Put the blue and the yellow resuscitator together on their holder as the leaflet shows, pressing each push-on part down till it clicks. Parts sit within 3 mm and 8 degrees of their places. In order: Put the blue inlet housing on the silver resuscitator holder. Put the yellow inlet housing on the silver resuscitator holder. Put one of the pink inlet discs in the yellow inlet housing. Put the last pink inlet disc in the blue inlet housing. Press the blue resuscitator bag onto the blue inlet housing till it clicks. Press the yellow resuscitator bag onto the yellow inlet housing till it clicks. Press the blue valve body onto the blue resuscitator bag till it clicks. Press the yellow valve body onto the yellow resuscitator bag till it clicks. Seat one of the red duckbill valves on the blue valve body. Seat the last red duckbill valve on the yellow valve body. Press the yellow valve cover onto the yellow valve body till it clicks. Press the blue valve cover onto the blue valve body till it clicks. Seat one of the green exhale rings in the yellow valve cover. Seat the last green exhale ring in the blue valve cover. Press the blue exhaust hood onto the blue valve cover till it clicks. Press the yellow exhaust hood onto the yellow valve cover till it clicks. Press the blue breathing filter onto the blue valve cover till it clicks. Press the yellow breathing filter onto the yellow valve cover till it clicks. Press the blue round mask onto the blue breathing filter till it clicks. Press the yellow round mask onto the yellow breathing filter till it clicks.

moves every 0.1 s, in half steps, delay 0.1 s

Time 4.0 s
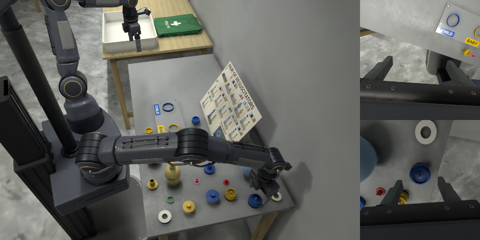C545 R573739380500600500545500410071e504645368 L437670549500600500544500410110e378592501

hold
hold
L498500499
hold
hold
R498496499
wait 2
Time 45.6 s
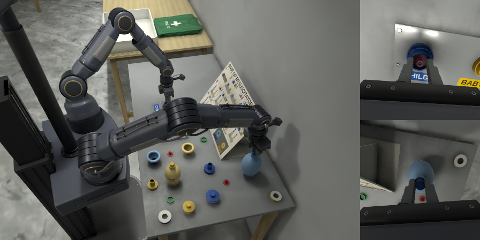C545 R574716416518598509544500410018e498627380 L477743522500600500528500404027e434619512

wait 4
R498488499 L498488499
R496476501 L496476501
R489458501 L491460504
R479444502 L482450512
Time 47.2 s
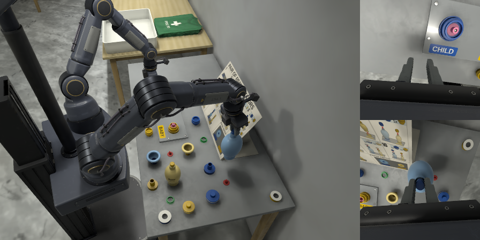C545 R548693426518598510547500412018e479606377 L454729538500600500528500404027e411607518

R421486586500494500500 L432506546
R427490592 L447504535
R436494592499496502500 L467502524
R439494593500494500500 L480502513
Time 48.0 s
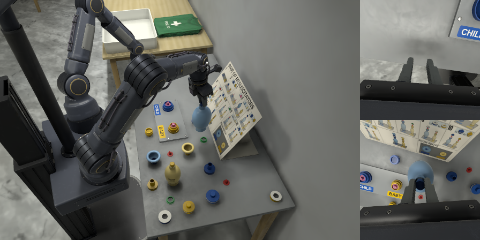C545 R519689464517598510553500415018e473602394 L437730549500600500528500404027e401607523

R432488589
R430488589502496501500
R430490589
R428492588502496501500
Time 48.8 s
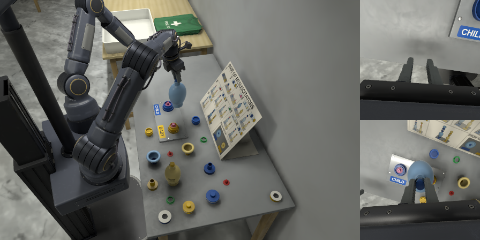C545 R490687503516598511558500418018e465609422 L437730549500600500528500404027e401607523

R449530573502498499500
R463538558502498499500
R477542539
R485542525
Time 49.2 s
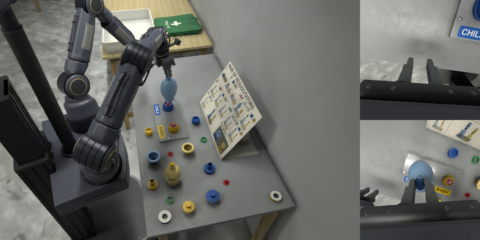C545 R479694519516598511559500419018e460617436 L437730549500600500528500404027e401607522

R493532511
R498520501
R499510498
hold
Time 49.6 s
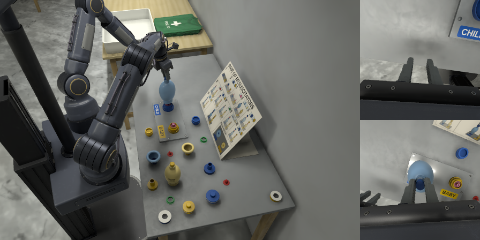C545 R477701523516598512559500419018e459621441 L437730549500600500528500404027e401607522

hold
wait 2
R499496496
R500496494
L501498496
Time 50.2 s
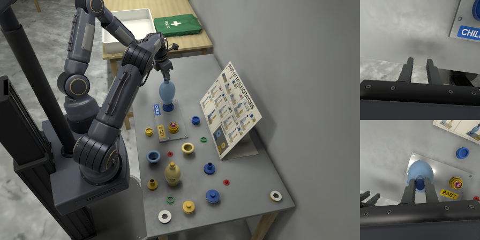C545 R477702523516598512559500419018e459621441 L437730549500600500528500404027e401607522

hold
hold
hold
R499502498
R499508498499500502500
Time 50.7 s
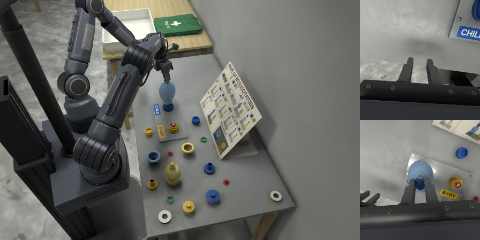C545 R477701522516598512559500419018e459621440 L437730549500600500528500404027e402607522

R501510498
R501510498
R499508498
R499506498
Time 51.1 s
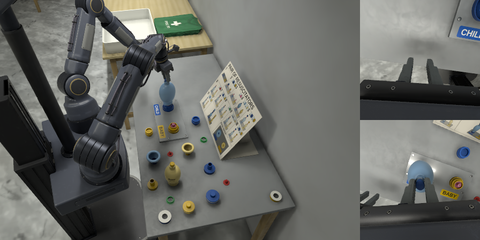C545 R478704522515598511559500419018e460622441 L437730549500600500528500404027e402607522

R499502498
hold
hold
hold
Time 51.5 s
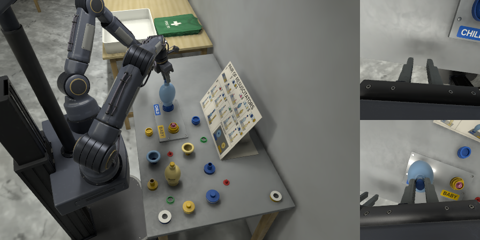C545 R477705522515598511559500419018e460623441 L437730549500600500528500404027e402607522

R499498498500500500540
R499498498500500500540
R499498496500500500540
R499498496500500500540
R499498498500500500535
Re509506498
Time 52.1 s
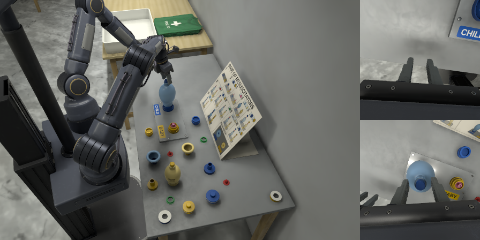C545 R477705522515598511559500419052e460623441 L437730549500600500528500404027e402607522

hold
hold
hold
R499498498
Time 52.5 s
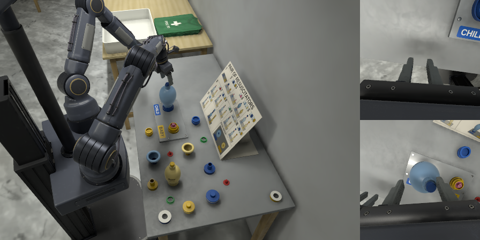C545 R477705522515598511559500419066e461623441 L437730549500600500528500404027e402607522

hold
hold
hold
hold
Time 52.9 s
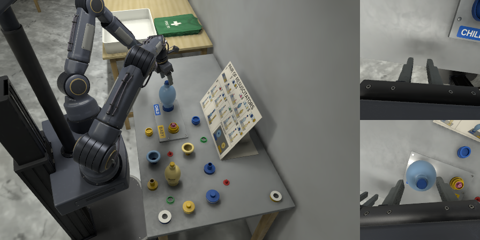C545 R477705522515598511559500419066e461623441 L437730549500600500528500404027e402607522

hold
hold
R501500498502500499460
R501502498502500499460
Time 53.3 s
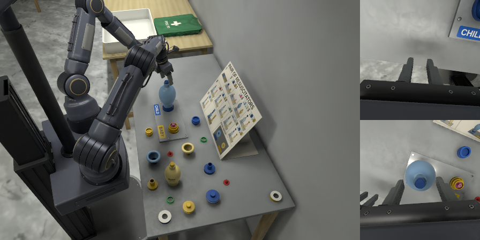C545 R477705522515598511559500419066e461623441 L437730549500600500528500404027e402607522

R499504496500500500460
hold
R499504498
R499504498500500500467
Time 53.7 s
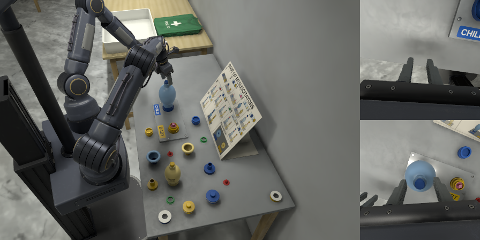C545 R478706522516598512559500419047e461623441 L437730549500600500528500404027e402607522

R499504498
R499502498
R499502498
R499504498
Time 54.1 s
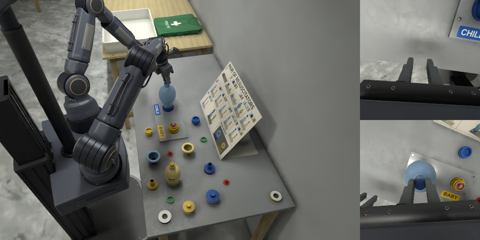C545 R477707522516598512559500419022e461624441 L437730549500600500528500404027e402607522

R499512496
R501518496
R501522496
R499528498
